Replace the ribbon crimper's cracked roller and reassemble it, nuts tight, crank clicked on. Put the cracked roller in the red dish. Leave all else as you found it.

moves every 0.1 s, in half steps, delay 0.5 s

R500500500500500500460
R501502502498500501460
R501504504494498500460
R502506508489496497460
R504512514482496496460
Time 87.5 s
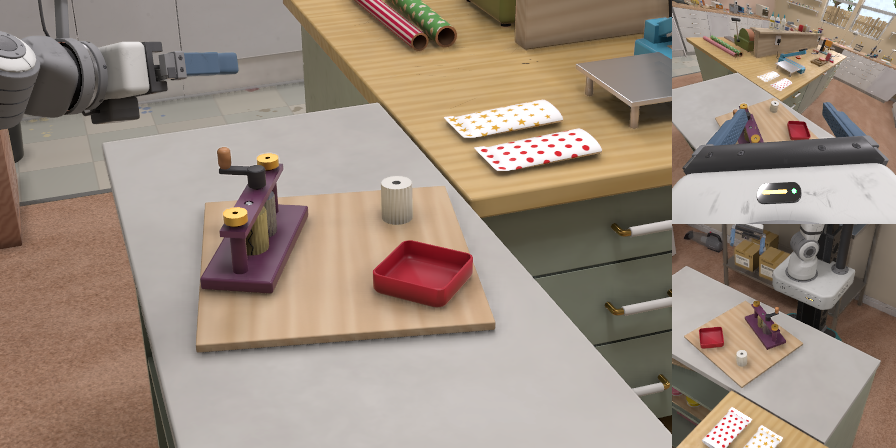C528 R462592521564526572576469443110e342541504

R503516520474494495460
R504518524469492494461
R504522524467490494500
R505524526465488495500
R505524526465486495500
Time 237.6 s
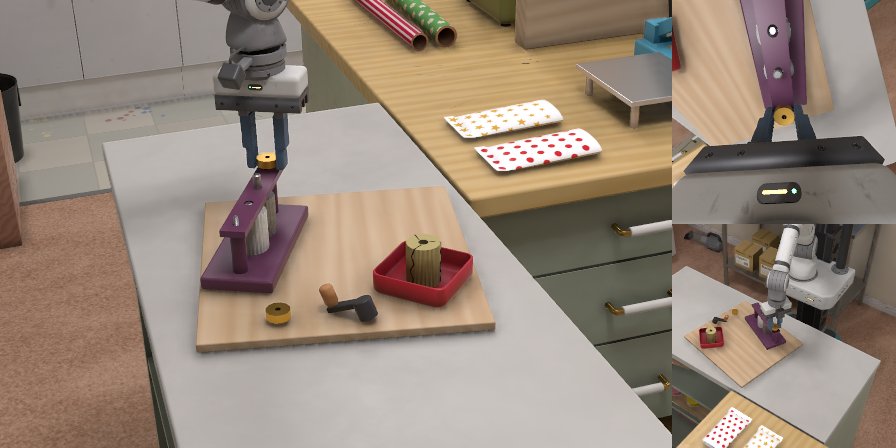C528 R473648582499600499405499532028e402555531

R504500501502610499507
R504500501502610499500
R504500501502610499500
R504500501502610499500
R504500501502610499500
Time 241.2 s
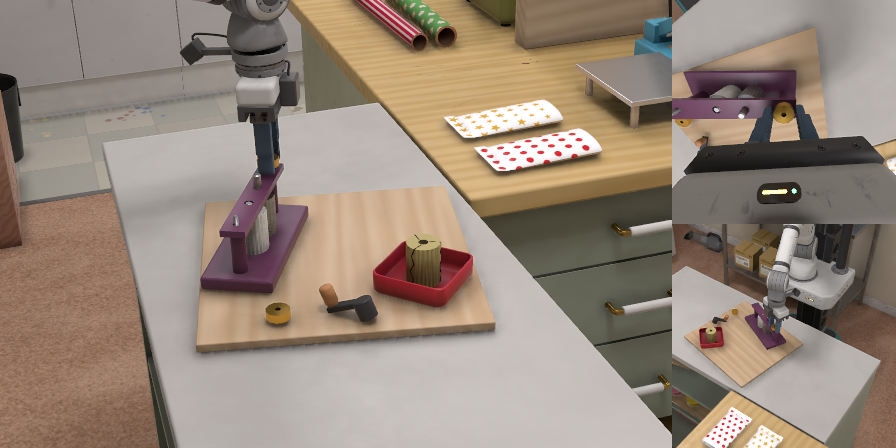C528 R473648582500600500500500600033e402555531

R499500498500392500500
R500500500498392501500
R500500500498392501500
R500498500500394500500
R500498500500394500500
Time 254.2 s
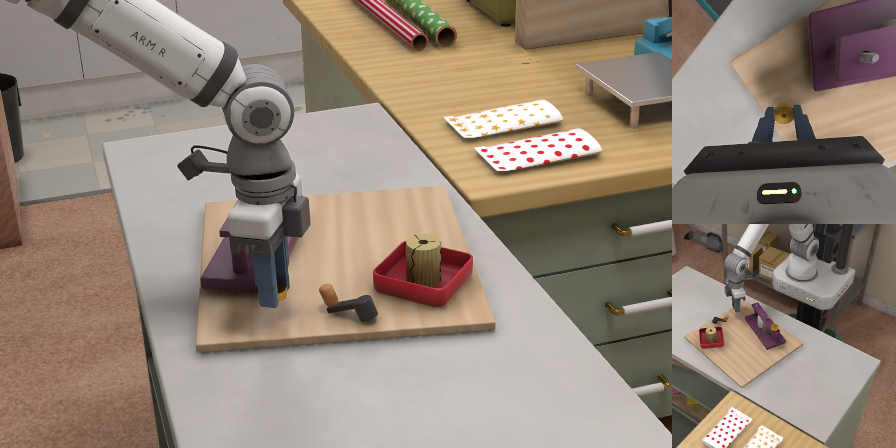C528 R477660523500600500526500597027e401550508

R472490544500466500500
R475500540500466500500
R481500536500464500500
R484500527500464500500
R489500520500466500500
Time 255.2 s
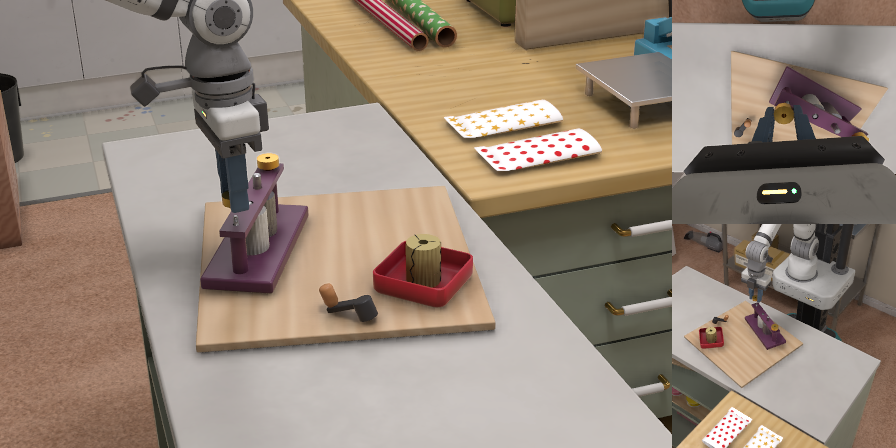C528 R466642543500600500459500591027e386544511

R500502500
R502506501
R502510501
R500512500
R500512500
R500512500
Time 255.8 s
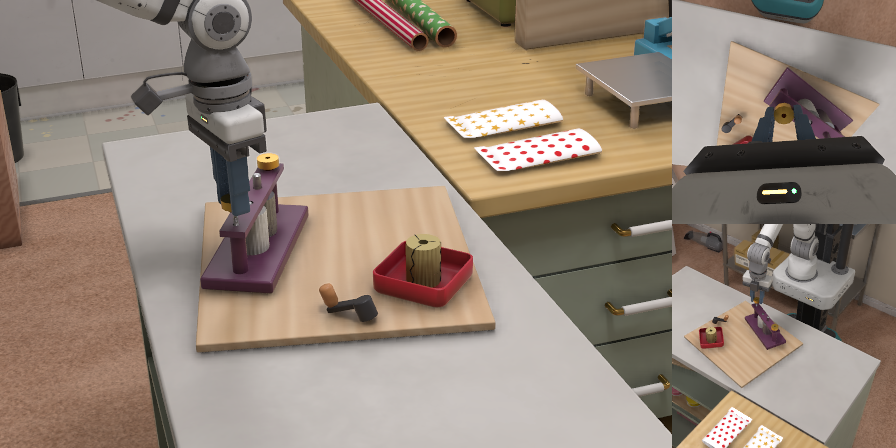C528 R465643544500600500448500586027e387544511

hold
hold
hold
R498502499
R498496499
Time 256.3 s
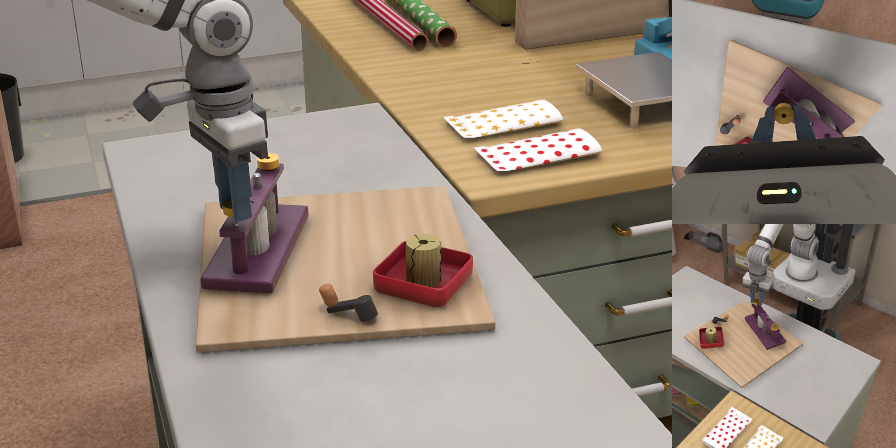C528 R466645544501600500448500586027e388545512

R498498501
R500504500
R500508500
R500510500
hold
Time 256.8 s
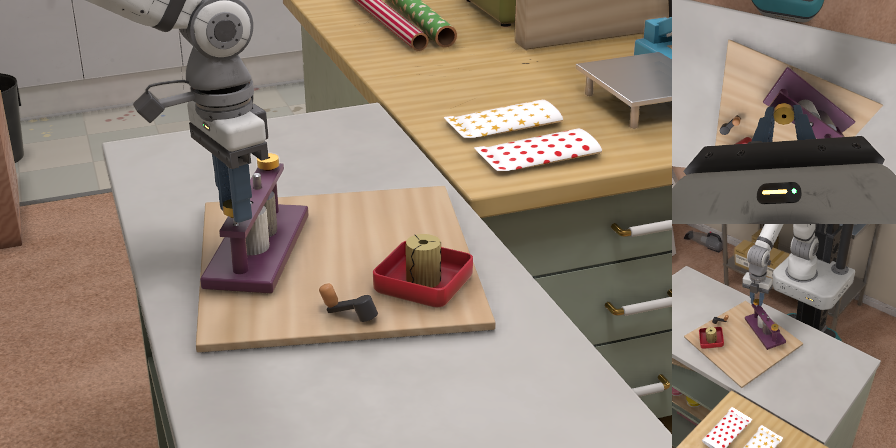C528 R466646544500600500448500586027e388545512

hold
R499502498
R499496498
R499498498
R500502500
R500508500
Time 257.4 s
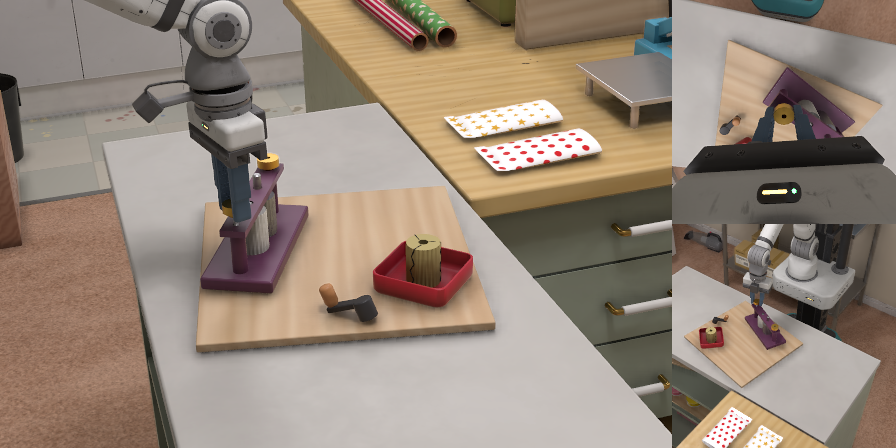C528 R466646544501600500448500586027e388545512

R500508500
hold
hold
hold
R500502500
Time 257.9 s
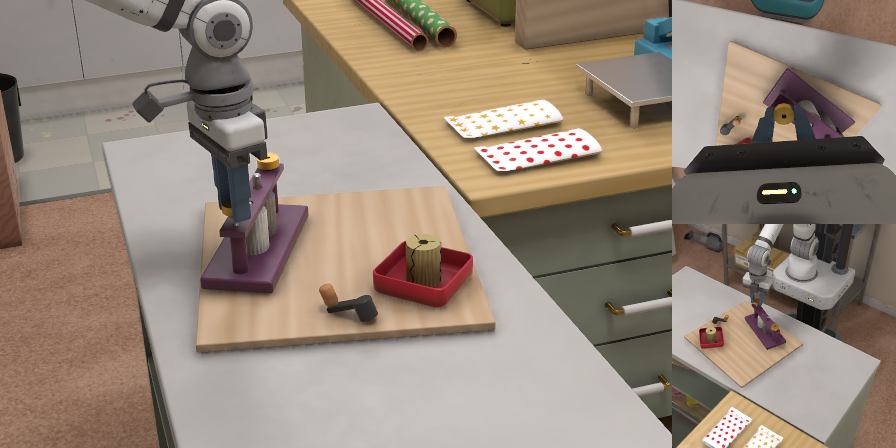C528 R466646544500600500448500586027e388545512

R500504500500506500500
R498504501500542500500
R499500502500580500500
R499500502502596501500
R499500502502600499500
R499500502502602499500
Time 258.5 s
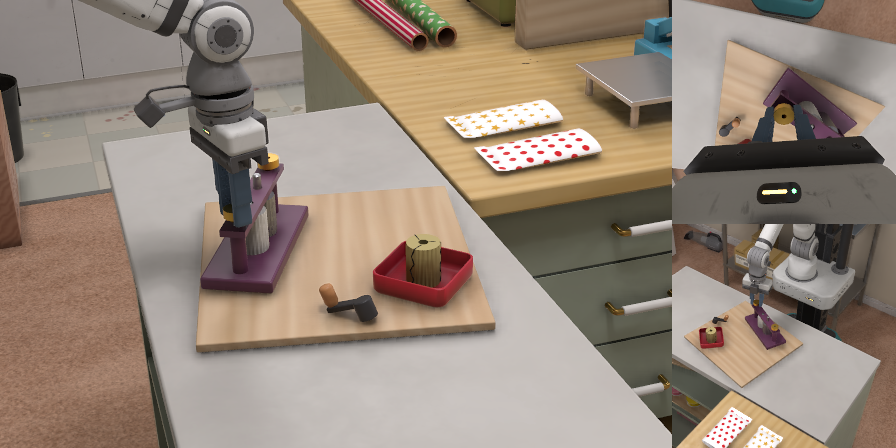C528 R466647544500600500449500586027e388545512

R499500502502602501500
R499500502502600501500
R499500502502600499500
R499500504502602499500
R499500504502602499500
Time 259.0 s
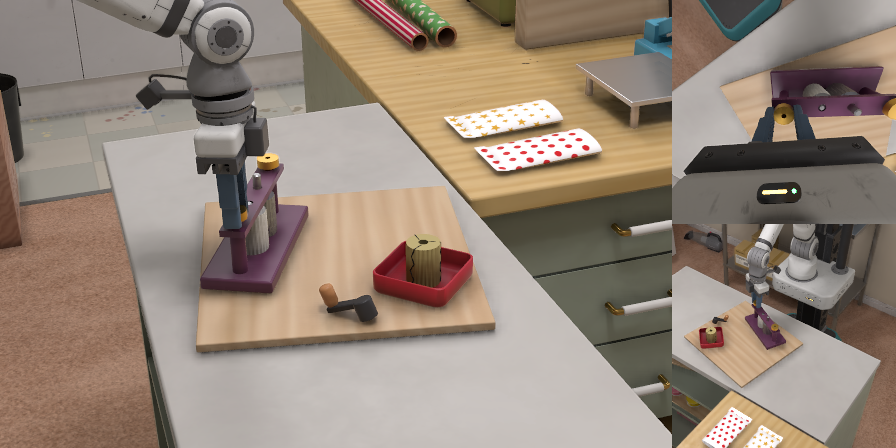C528 R466647544500600499523501597027e389545512

R499500504502602499500
R501500504504600499500
R501500504503600497500
R501500504501602498500
R501500504502602499500
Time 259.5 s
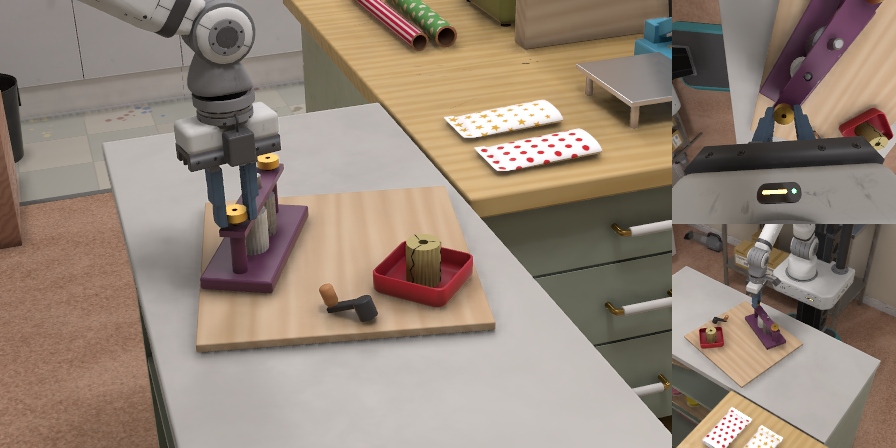C528 R465647544499600499593501538027e389545512

R501500504502594499500
R501500504502558499500
R501500504502522499500
hold
hold
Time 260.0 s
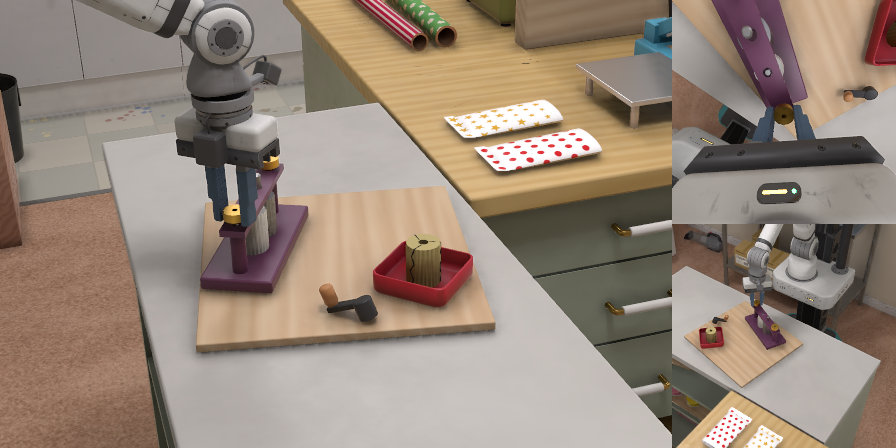C528 R465648544500600499585500447027e389545512

R501500504500500500510
R501500504500500500506
hold
hold
R499500498502492499500
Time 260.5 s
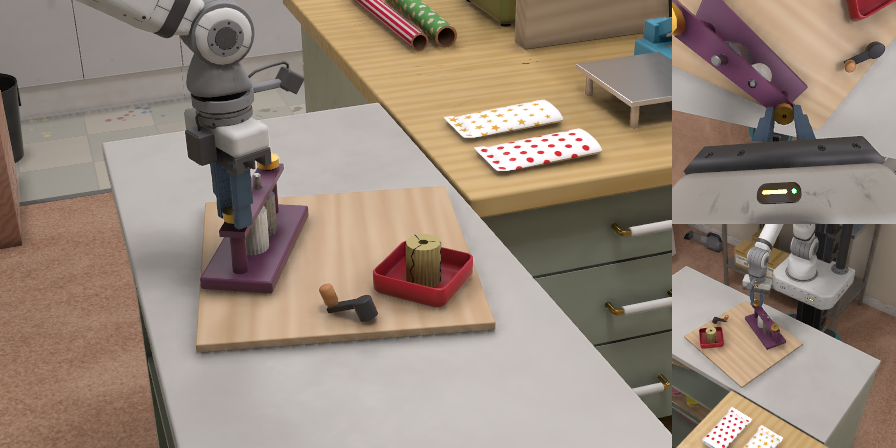C528 R465648544500600500561500420027e389545512

R500500500500454500500
R500498500499412498500
R500498500499394498500
R499500498498390501500
R500500500498390501500
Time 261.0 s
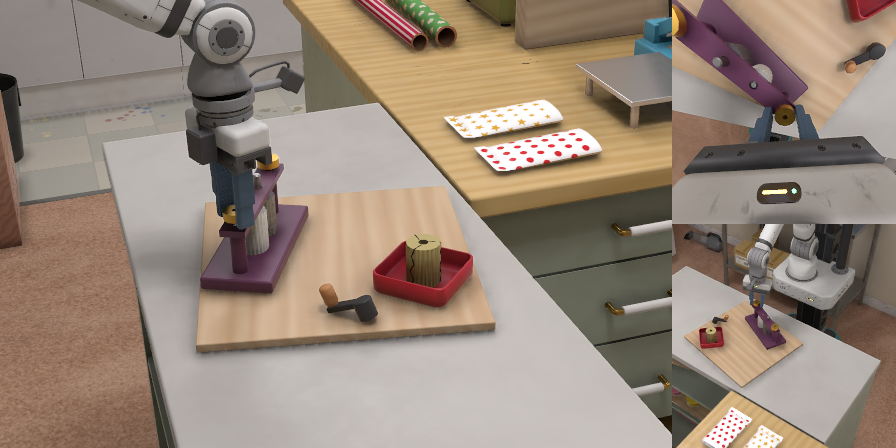C528 R465648544500600500561500421033e389545512

R501500502500390500500
R500498500500390500500
R499500498498390501500
R500500500498390501500
R500500500498390501500
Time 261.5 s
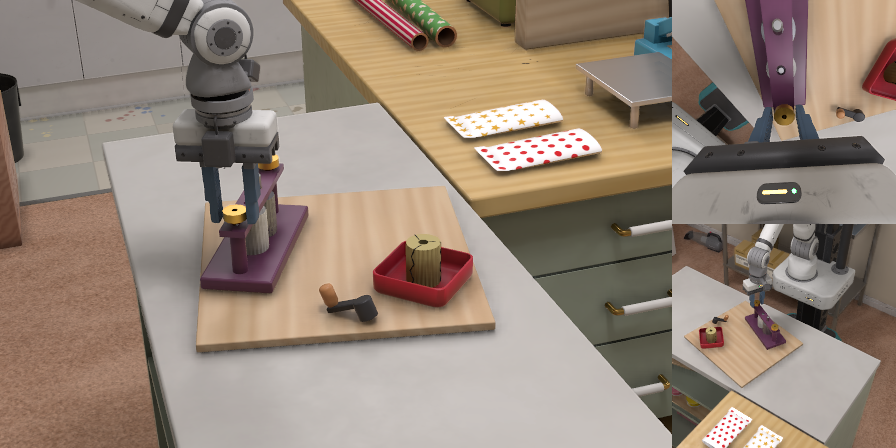C528 R465648544500600500600500494033e389545512

R500498500500390500500
R500500500500390500500
R500500500498390501500
R500500500498390499500
R500498500500390500500
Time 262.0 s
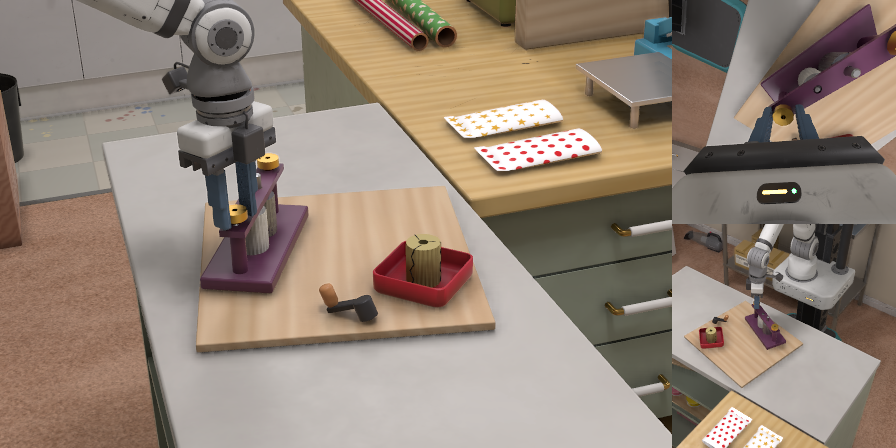C528 R465648544500600500556500583033e389545512

R499498498500390500500
R500500500498390501500
R500500500498390499500
R500500500499390498500
R500498500500390500500
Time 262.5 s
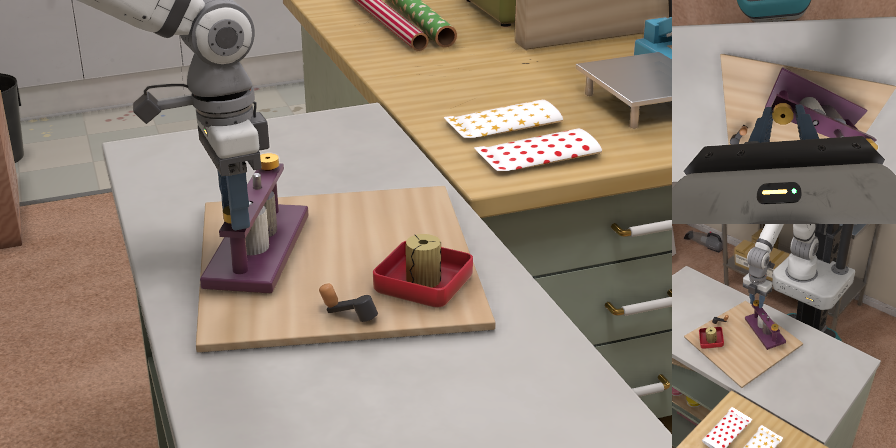C528 R466648544500600500457500590033e389545512

R500498500498390501500
R500500500498390501500
R498500501498390501500
R500500500500390500500
R500500500500390500500
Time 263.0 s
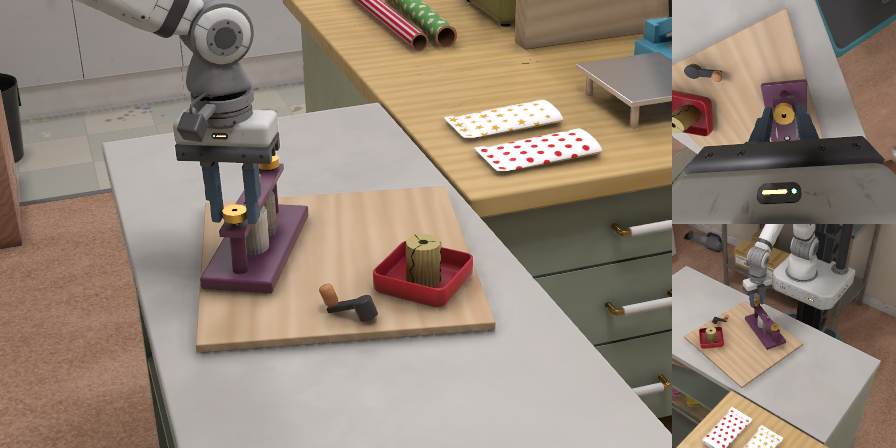C528 R465647544500600500400500509033e388545512

R499500498499390498500
R500498500499390498500
R500498500498398501500
R500500500498436501500
R500500500500478500500
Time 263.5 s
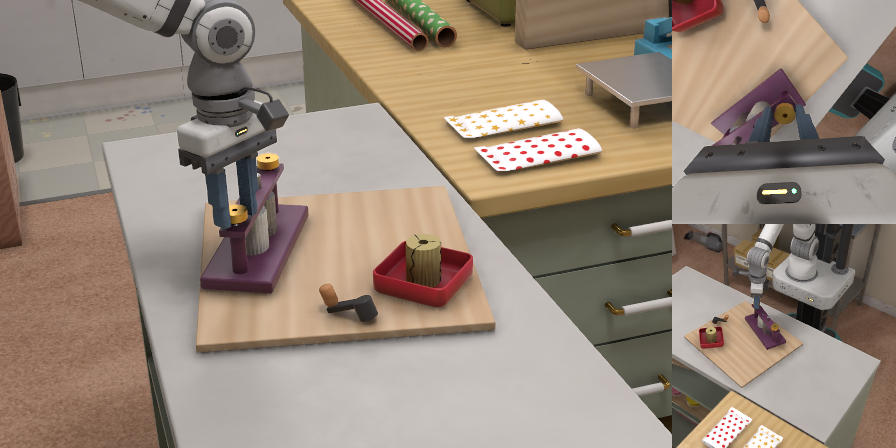C528 R466647544499600500442500419033e389545512

hold
R500500500500500500491
hold
hold
hold
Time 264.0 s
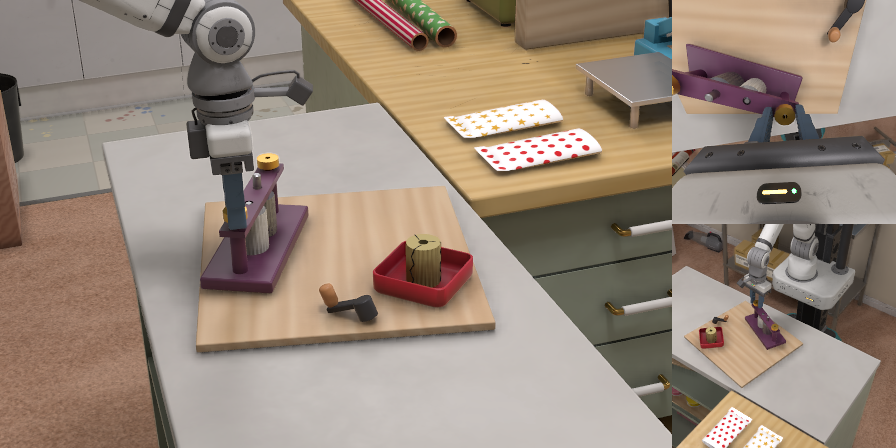C528 R466647544500600500518500402033e389545512

R499500502502508499500
R499500502502548499494
R499500502502588499500
R499500502502606499500
R499500502502612501500
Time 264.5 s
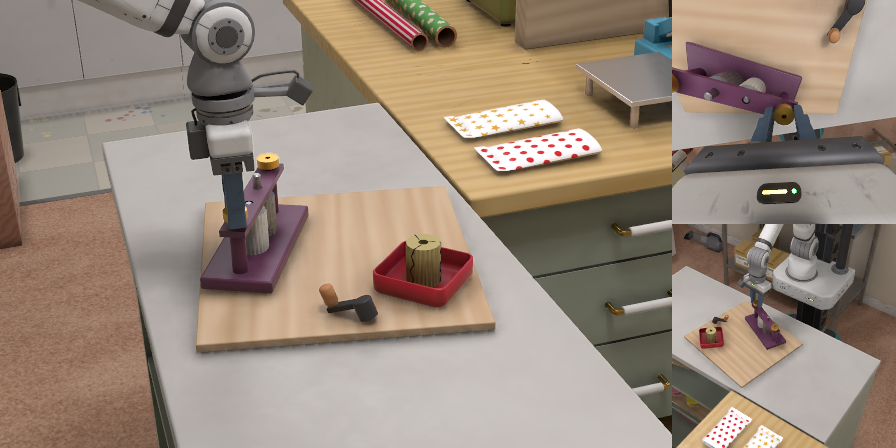C528 R466647544500600499519499402028e389545512

R499500502502612501500
R499500502502612499500
R499500504502612499500
R499500504502612499500
R501500504502612499500
